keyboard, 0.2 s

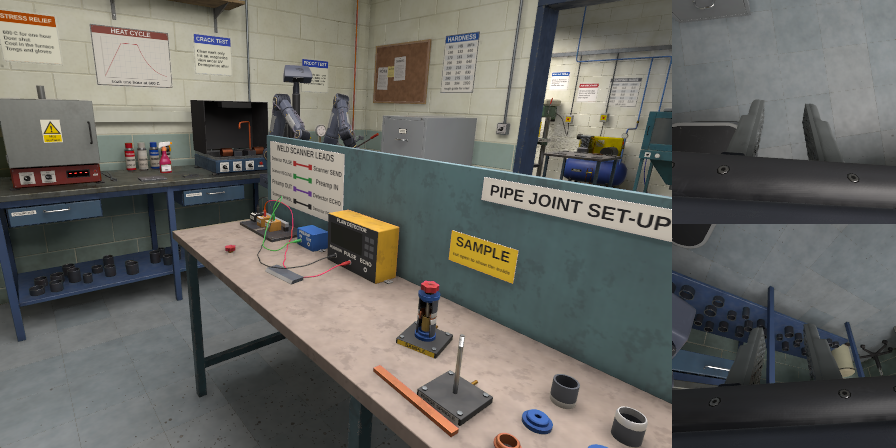R -288 369 2340, -47 87 13, -25 1 -97, 34. L 165 367 2591, 46 86 22, 42 0 -91, 34. Base. Camera 1401, 1 28 96, 100 -3 0

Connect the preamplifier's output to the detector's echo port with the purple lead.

B 8 39 -4.3
